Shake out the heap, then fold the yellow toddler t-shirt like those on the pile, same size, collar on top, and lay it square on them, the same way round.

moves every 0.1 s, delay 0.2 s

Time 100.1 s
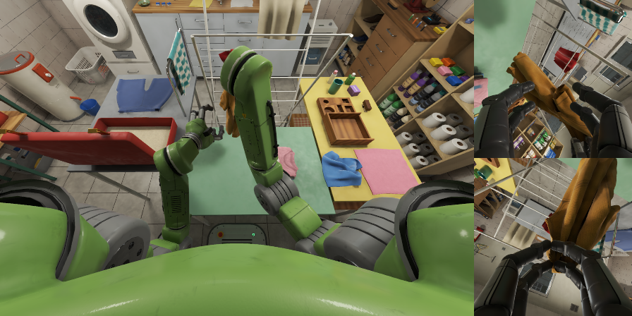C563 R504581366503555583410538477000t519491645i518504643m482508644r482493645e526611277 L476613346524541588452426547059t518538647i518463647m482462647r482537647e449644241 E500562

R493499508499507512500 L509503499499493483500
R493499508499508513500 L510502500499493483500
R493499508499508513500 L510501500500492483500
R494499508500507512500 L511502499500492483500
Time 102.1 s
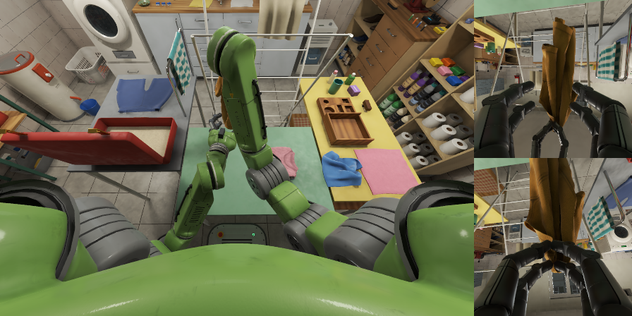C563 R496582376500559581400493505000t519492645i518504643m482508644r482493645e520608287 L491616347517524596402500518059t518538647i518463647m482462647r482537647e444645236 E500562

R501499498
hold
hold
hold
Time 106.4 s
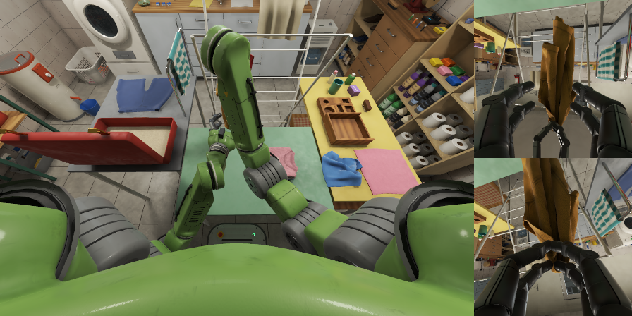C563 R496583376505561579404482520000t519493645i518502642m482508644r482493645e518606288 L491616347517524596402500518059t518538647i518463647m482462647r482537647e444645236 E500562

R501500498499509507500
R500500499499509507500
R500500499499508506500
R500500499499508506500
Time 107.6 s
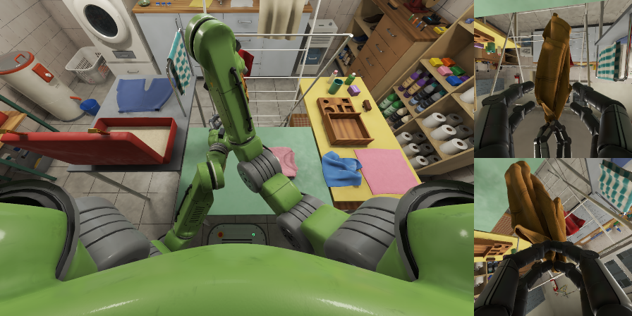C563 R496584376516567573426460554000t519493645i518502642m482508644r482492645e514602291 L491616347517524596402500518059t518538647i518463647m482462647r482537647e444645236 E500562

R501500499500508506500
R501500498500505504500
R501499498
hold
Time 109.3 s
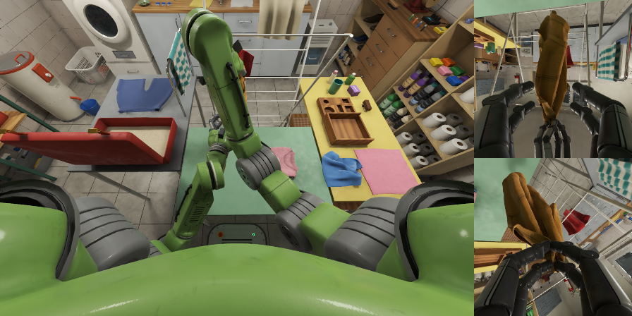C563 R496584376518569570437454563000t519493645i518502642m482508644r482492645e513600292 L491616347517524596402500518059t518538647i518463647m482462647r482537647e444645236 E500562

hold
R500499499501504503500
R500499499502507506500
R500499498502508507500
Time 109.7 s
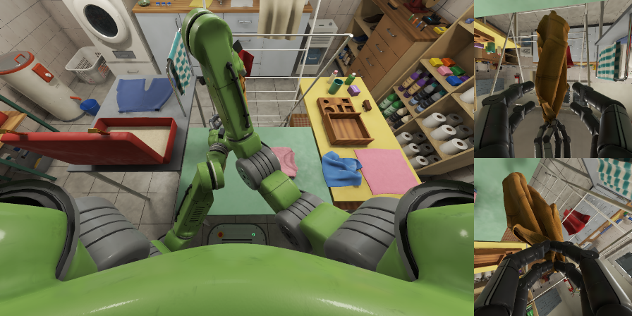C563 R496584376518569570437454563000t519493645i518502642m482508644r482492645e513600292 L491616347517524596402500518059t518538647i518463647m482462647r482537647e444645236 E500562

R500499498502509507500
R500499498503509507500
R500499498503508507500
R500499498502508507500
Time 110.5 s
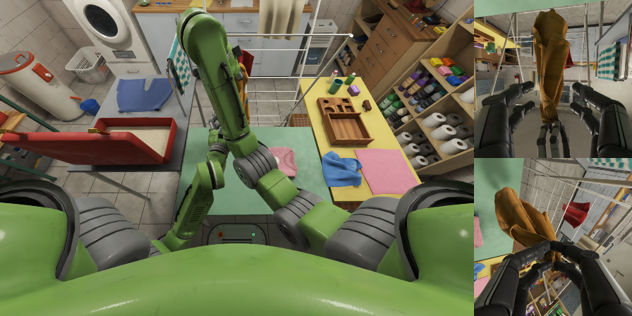C563 R495584376522569569465440571000t519493645i518502642m482508644r482492645e511601293 L491616347517524596402500518059t518538647i518463647m482462647r482537647e444645236 E500562

R500499498503508507500
R500500498502508507500
R500499499502509507500
R500499499502509507500
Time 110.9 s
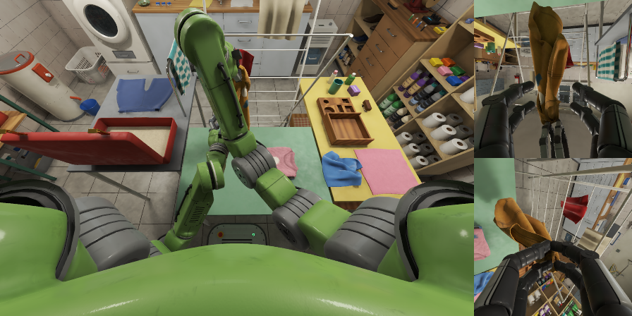C563 R495584375523569569483433573000t519493645i518502642m482507644r482492645e510601293 L491616347517524596402500518059t518538647i518463647m482462647r482537647e444645236 E500562

R500499498502508506500
R500499498502504504500
hold
R501499499500500500500
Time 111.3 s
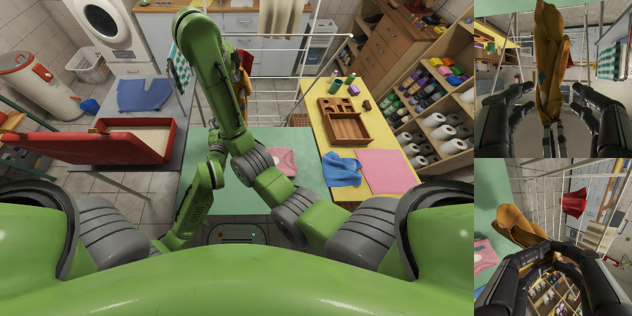C563 R495584375525569568498431572000t519493645i518502642m482507644r482492645e509601294 L491616347517524596402500518059t518538647i518463647m482462647r482537647e444645236 E500562

R502499499
hold
hold
hold
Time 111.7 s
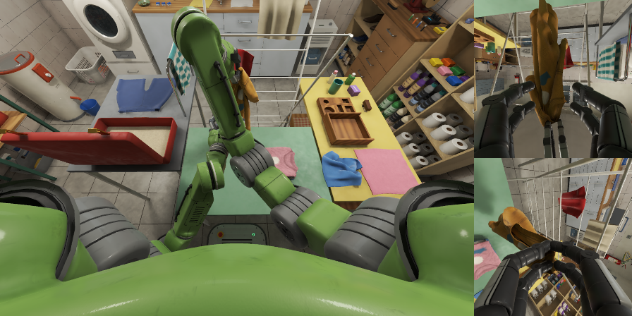C563 R495584375525569568498430572000t519493645i518502642m482507644r482492645e509600294 L491616347517524596402500518059t518538647i518463647m482462647r482537647e444645236 E500562

hold
hold
hold
hold
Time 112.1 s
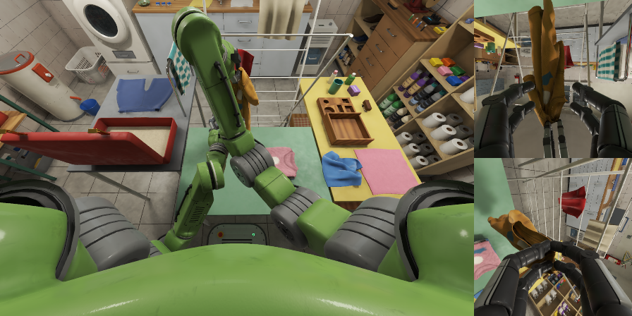C563 R495584375525569568498430572000t519493645i518502642m482507644r482492645e509600294 L491616347517524596402500518059t518538647i518463647m482462647r482537647e444645236 E500562

hold
hold
hold
hold
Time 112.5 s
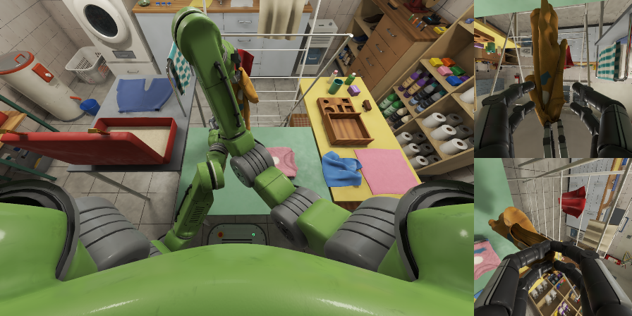C563 R495584375525569568498430572000t519493645i518502642m482507644r482492645e509600294 L491616347517524596402500518059t518538647i518463647m482462647r482537647e444645236 E500562

hold
hold
hold
hold
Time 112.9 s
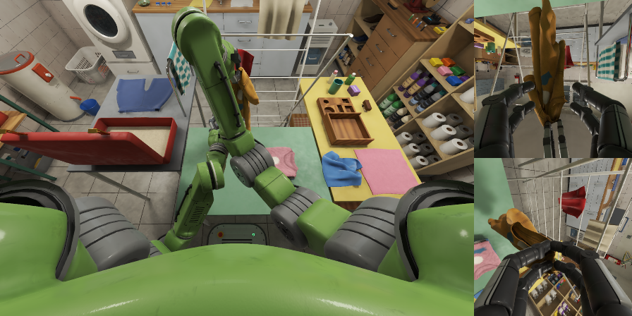C563 R495584375525569568498430572000t519493645i518502642m482507644r482492645e509600294 L491616347517524596402500518059t518538647i518463647m482462647r482537647e444645236 E500562

hold
hold
hold
hold
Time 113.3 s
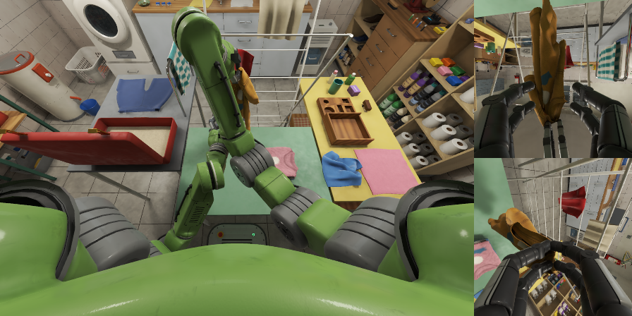C563 R495584375525569568498430572000t519493645i518502642m482507644r482492645e509600294 L491616347517524596402500518059t518538647i518463647m482462647r482537647e444645236 E500562

L499500503499501500500t500499500i500501500m500501500r500499500
L497500508497502501500t500495499i500507499m500507499r500493499
L497500509496502501500t500497500i500502500m500502500r500498500
L497500509497502501500t500495499i500507499m500507499r500493499
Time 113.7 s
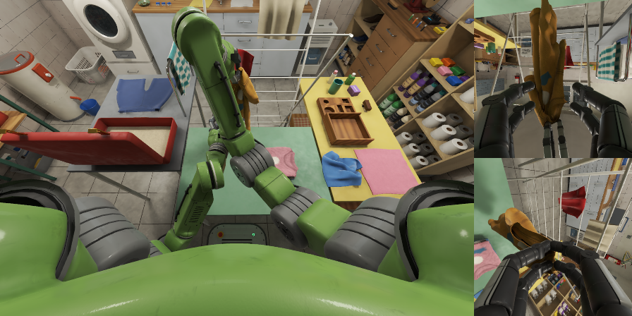C563 R495584375525569568498430572000t519493645i518502642m482507644r482492645e509600294 L491616347517525595402500518059t518538647i518463647m482462647r482537647e444645236 E500562

L497500509497503501500t500490498i500514497m500514497r500486497
L497500508497503501500t500498500i500503500m500503500r500497500e506498510
L497500508496502501500t500494500i500508499m500508499r500492499e505497510
L496500509497502501500t500501502i500496502m500496502r500504502
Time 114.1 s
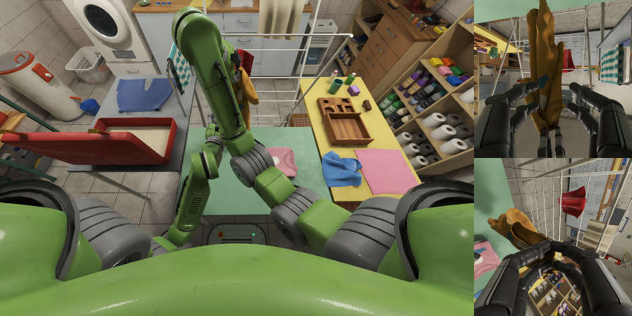C563 R495584375525569568498430572000t519493645i518502642m482507644r482492645e509600294 L489616352521530593402500522043t518530646i518471646m482471646r482529646e448645240 E500562

L497500509497503501500t500501501i500497501m500497501r500503501
L497500509496503501500t500501500i500497501m500498501r500503501
L497500509496502501500t500499500
L496500509497502501500t500497500i500502500m500502500r500498500
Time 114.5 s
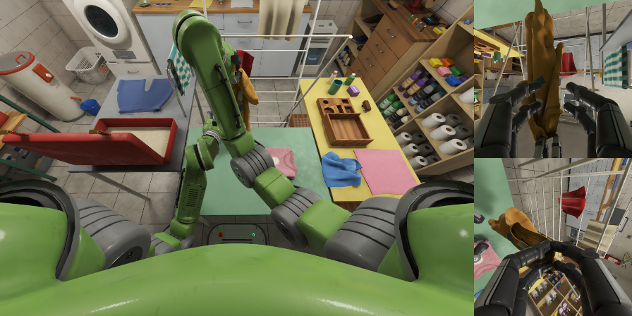C563 R495585375524569568498430572000t519493645i518502642m482507644r482492645e509601294 L488618356524535591403499526039t518528647i518473646m482473646r482527646e450645244 E500562

L497500509497503501500t500496499i500506499m500505499r500494499
L497500508497503501500t500498500i500502500m500502500r500498500
L497500509497502501500t500497499i500503499m500503499r500497499
L497500508497502501500t500492498i500510497m500510497r500490497
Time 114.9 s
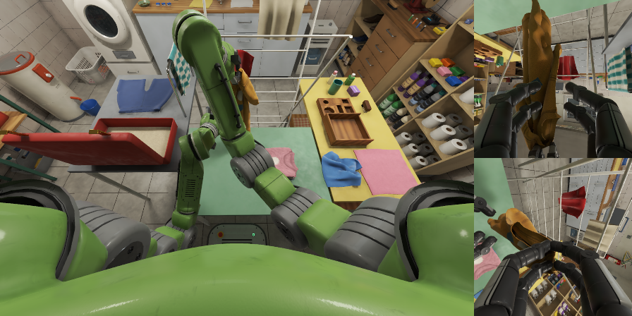C563 R495585375525569568498430572000t519493645i518502642m482507644r482492645e509601294 L486618361527540587405500530034t518525646i518475646m482475646r482525646e452645252 E500562

L498499504t500499500i500502500m500502500r500498500
Lt500496499i500507499m500507499r500493499
L501499499t500504501i500495502m500495502r500505502
Lt500503501
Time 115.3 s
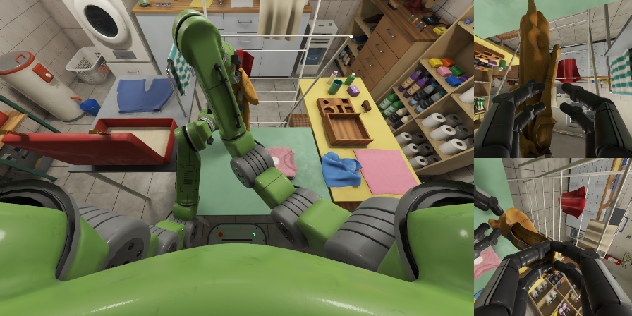C563 R495585375525569568498430572000t519493645i518502642m482507644r482492645e509601293 L485619364529544585405500532023t518520645i518481645m482481645r482519645e453644255 E500562

hold
hold
L502502504
L504504509
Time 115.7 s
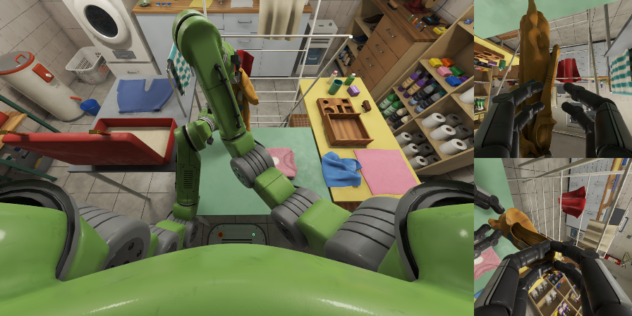C563 R495585375525569568498430572000t519493645i518502642m482507644r482492645e509601294 L485619364529543585405500532031t518524646i518477646m482477646r482523646e453644256 E500562

L506505511
L506505511
L505505511
L505504510
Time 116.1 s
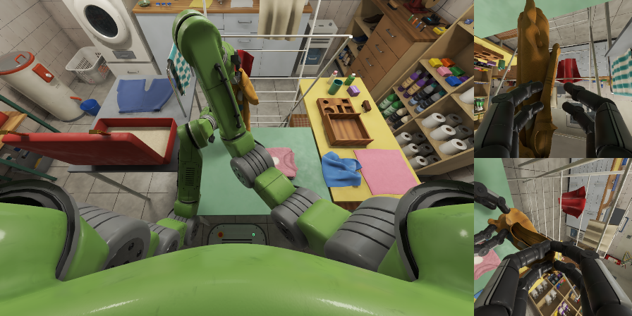C563 R495585375525569568498430572000t519493645i518502642m482507644r482492645e509601294 L486620367529543585405500532032t518524646i518476647m482476646r482524646e453644258 E500562

L506505510
L506505511
L505505511
L505504510
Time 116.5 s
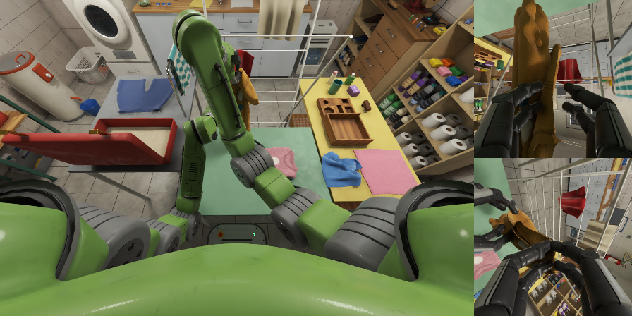C563 R495585375525569568498430572000t519493645i518502642m482507644r482492645e509601294 L488623373529544585405500532032t518524646i518476647m482476646r482524646e454643261 E500562

L503502505
hold
hold
hold
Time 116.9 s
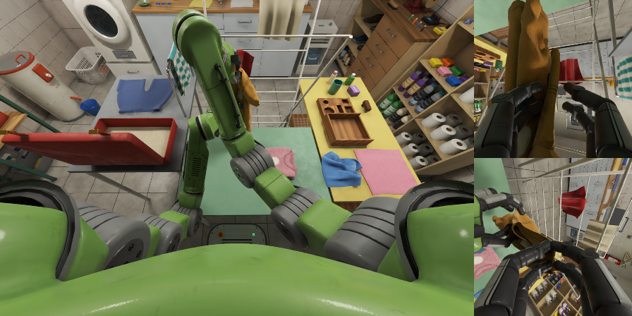C563 R495585375525569568498430572000t519493645i518502642m482507644r482492645e509601293 L490625377529544585405500532032t518524646i518476647m482476646r482524646e455643263 E500562

L501499499
hold
hold
hold
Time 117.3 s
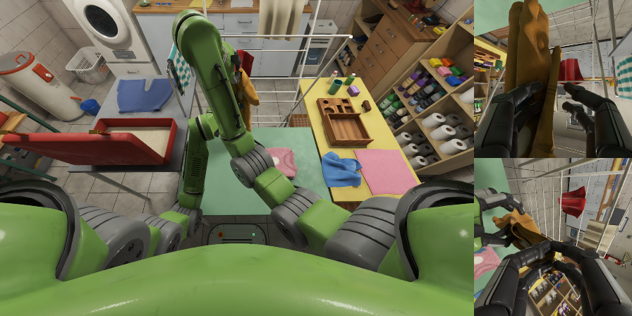C563 R495585375525569568498430572000t519493645i518502642m482507644r482492645e509601294 L490625377529543585405500532032t518524646i518476647m482476646r482524646e455643263 E500562

hold
hold
Li500501500
L501499500t500499500i500503500m500502500r500498500
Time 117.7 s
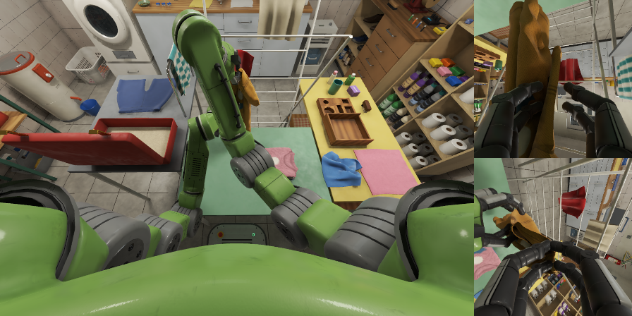C563 R495585375525569568498430572000t519493645i518502642m482507644r482492645e509601293 L490625377529543585405500532032t518524646i518476647m482476646r482524646e455643263 E500562

L501499502t500494498i500510497m500510497r500490497
L501500503t500496500i500503500m500504500r500496500
L501500502t500494499i500508498m500508498r500492498
L501499501t500501501i500499501m500499501r500501501
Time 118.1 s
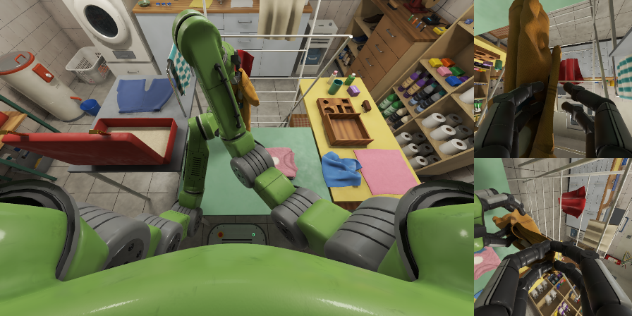C563 R495585375525569568498430572000t519493645i518502642m482507644r482492645e509601294 L490625378529543585405500532026t518522646i518480646m482479646r482521646e455643264 E500562

Lt500500501i500500501m500500501r500500501
Lt500493498i500510497m500510497r500490497
L501499499t500485495i500520492m500520492r500480492
Lt500500501i500499501m500499501r500501501
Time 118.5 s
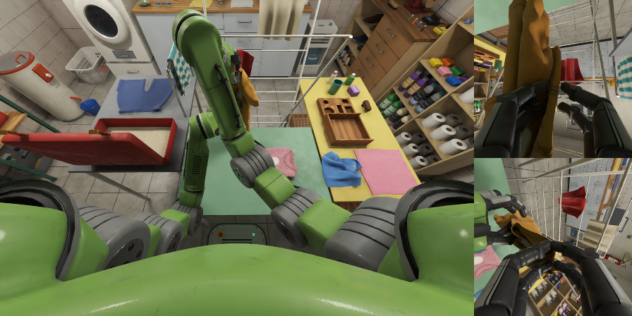C563 R495585375525569568498430572000t519493645i518502642m482507644r482492645e509601293 L490625379529543585405500532020t518519646i518483646m482483646r482517646e455642264 E500562

Lt500502501i500497502m500497502r500503502
Lt500496499i500505499m500507498r500493498
Lt500487495i500517492m500518492r500482492
Lt500485493i500521489m500521489r500479489
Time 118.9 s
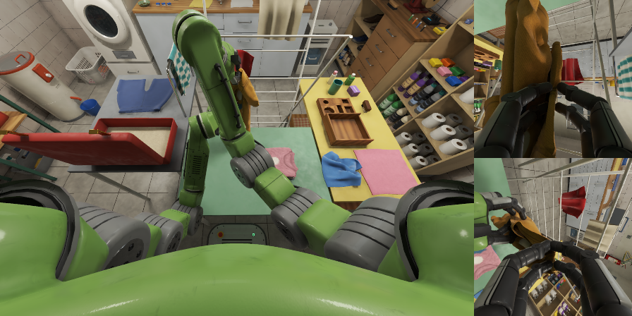C563 R495585375525569568498430572000t519493645i518502642m482507644r482492645e509601293 L490625379529543585405500532008t518514645i518489645m482489645r482511645e455642264 E500562

Lt500485493i500521488m500523488r500477488
Lt500484492i500523487m500524487r500476487
Lt500482491i500525485m500526485r500474485
Lt500480490i500527484m500528483r500472483
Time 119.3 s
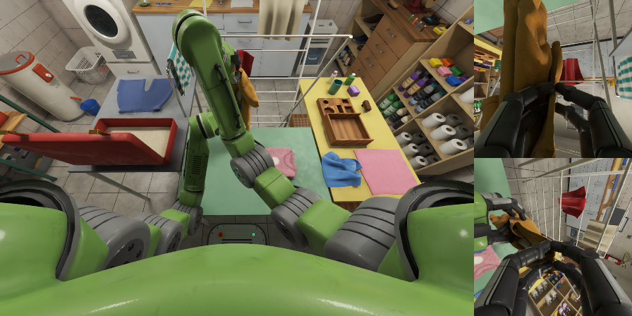C563 R495585375525569568498430572000t519493645i518502642m482507644r482492645e509601293 L490625379529543585405500532000t518509644i518494643m482493643r482507643e455642264 E500562

Lt500480489i500528483m500529482r500471482
hold
Lt500480489i500529482
hold
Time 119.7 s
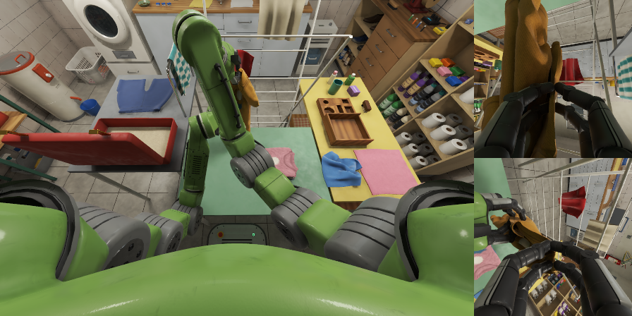C563 R495585375525569568498430572000t519493645i518502642m482507644r482492645e509601293 L490625379529543585405500532000t518509644i518494643m482493644r482507644e455642264 E500562

Lm500529482r500471482
hold
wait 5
R504500497501499502500 L497497497501502504500
R507501495501498503500 L494495496502503508500
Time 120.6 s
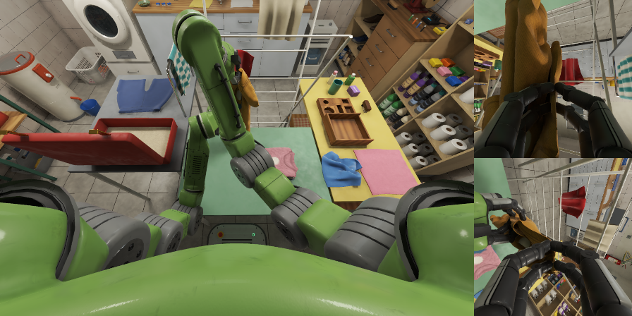C563 R495585375525569568498430572000t519493645i518502642m482507644r482492645e509601293 L490625379529543585405500532000t518509644i518494644m482493644r482507644e455642265 E500562

R508501495501497504500 L493494495503503509500
R508501495502497504500 L493494495503503510500
R508501495502498504500 L492494495503503510500
R508501495501498504500 L492494495503503509500
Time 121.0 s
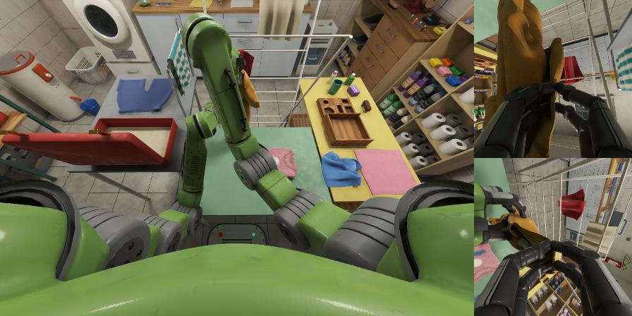C563 R497586374519569570499429570000t519493645i518502642m482507644r482492645e512604293 L487623377528544585407489536000t518509644i518494644m482493644r482507644e455642264 E500562

R507501495501497503500 L492493495502503509500
R506501495502497503500 L492493495502503510500
R505502495502497504500 L492493494503503509500
R504501495501497504500 L492492494503503509500
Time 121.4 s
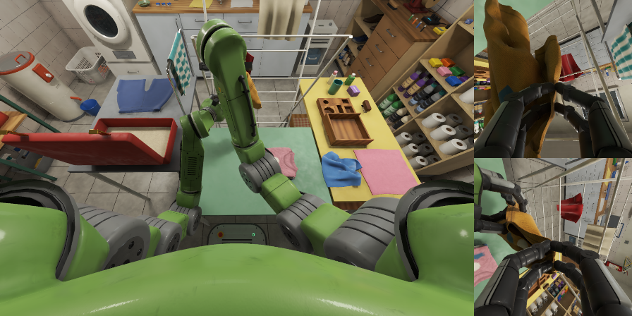C563 R500587372512568572500427569000t519493645i518502642m482508644r482492645e515607292 L484620376526545586412474540000t518509644i518494643m482493644r482507644e454642264 E500562

R504501495501498504500 L492492494503503509500
R503501495501498504500 L492492495503503510500
R501501495501498502500 L492491494502504510500
R501501495501498501500 L492491494501504510500
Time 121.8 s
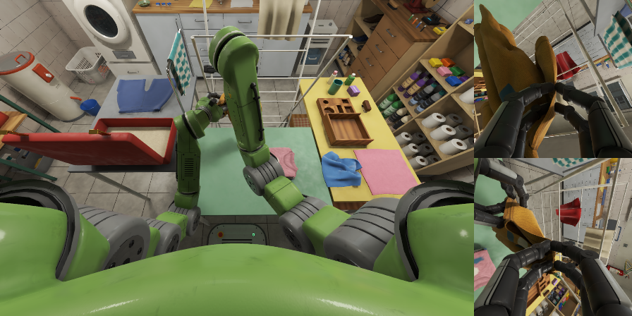C563 R501588371505567574502426567000t519493645i518502642m482508644r482492645e519611290 L479617373523544587420459543000t518509644i518494643m482493644r482507644e454642264 E500562

R501501494501499501500 L491491494500504511500
R501501494500499502500 L491490494500505511500
R500501494500499502500 L491489494500505511500
R501501494 L491489494500505511500
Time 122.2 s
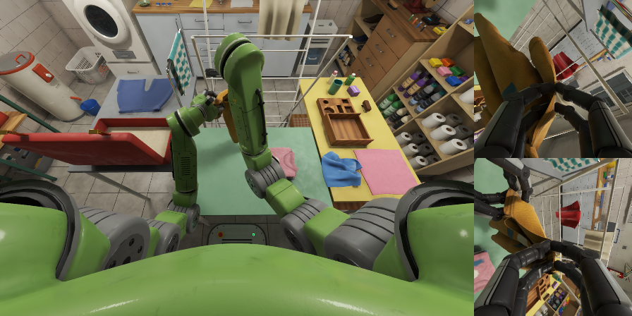C563 R501588369502566575502425566000t519493645i518502642m482508644r482492645e520613289 L475613371522547585430446548000t518509644i518494643m482493644r482507644e453641266 E500562

R501501494501499501500 L492489493500505511500
R500501494 L492489493501504511500
R500501494500499501500 L491488493501504511500
R500501494500499502500 L491488493500505511500
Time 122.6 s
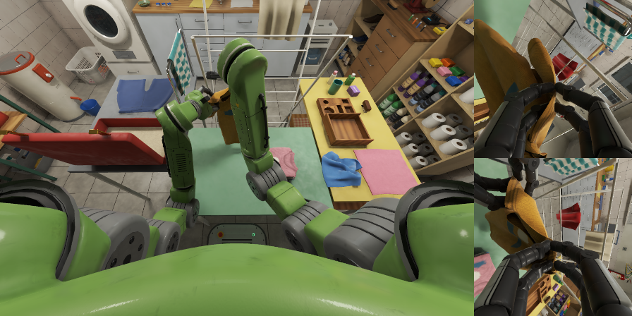C563 R501589367500566575502425566000t519493645i518502642m482508644r482492645e521615288 L472610369521550584442437552000t518509645i518494643m482493644r482507644e453639269 E500562

R500501494501499502500t500498502i500505504m500505503r500498501 L491488493500505511500
R500501493501499501500t500501502i500503504 L491487493500505511500
R500501493500499501500i500501503 L491487492500504511500
R500501493500499501500t500506500i500498502 L491487492500504511500
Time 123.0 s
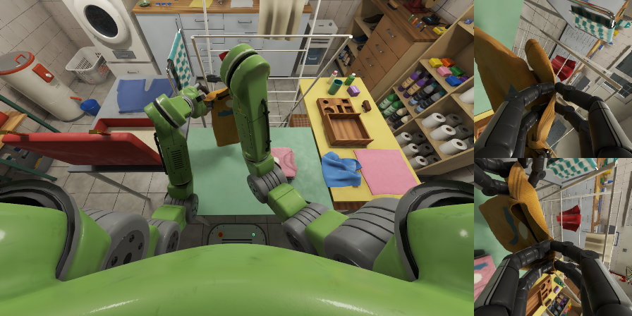C563 R500590365497565576503424565000t519491646i518503644m482509645r482492646e522616286 L467605366518553583457428555000t518509645i518494643m482493644r482507644e452637272 E500562

R499501493501499501500t500507499i500496500m500501500 L491486492500505511500
R498501493501499501500t500508499i500495500 L491486493500505511500
R499501494500499501500t500510495i500487494m500489496r500510496 L493488494500504509500
Rt500519489i500475485m500475488r500524488 L497494496
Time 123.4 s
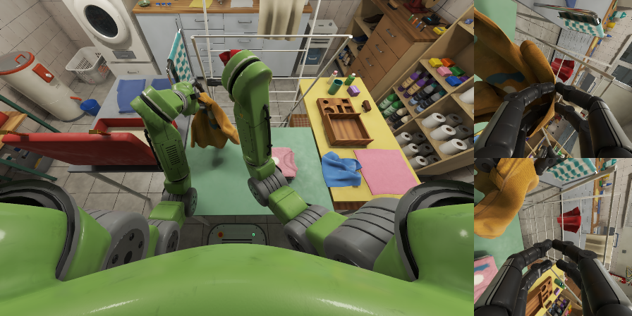C563 R500591363495565576503424565000t519493648i518505648m482512647r482491646e522618285 L463599363515555582473422557000t518509645i518494643m482493644r482507644e452633276 E500562

Rt500524485i500468478m500469483r500529483 L500498498
Rt500527482i500464473m500468479r500531479
Rt500523486i500470479m500474484r500525484
Rt500515491i500479487m500483491r500516491
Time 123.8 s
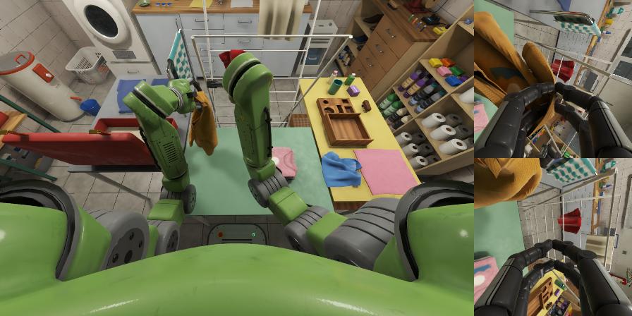C563 R500591362494565576503424565000t519495647i518504647m482506645r482496644e522619284 L462597362514556582479421558000t519509645i518494643m482493644r482507644e451631278 E500562

Rt500508495i500489494m500493497r500506497
Rt500502498i500497498m500501500r500499500
Rr500499500
Ri500497498
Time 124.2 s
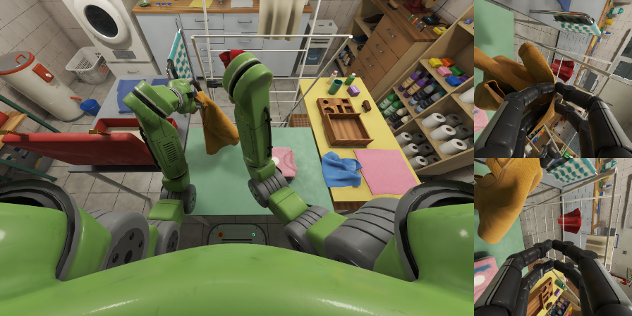C563 R500591362494565576503424565000t519494647i518505647m482507645r482495645e522619284 L462597362514556582479421558000t519509645i518494643m482493644r482507644e451631278 E500562

Rt500503498
hold
hold
hold
